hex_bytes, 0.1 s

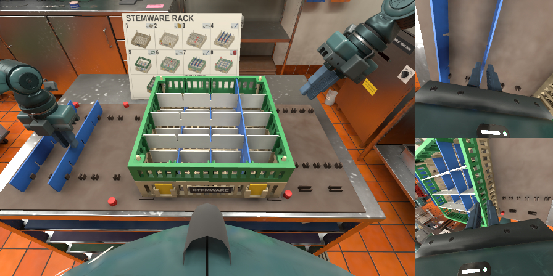R 245 290 411, -50 86 1, 86 50 -1, 15. L -389 437 374, 0 100 0, 100 0 -1, 15. Base. Head 0 48. Camera 504, 0 74 67, 100 0 0

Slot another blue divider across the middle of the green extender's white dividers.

800800800800800800DD8801800837800800800DD8800800800800800
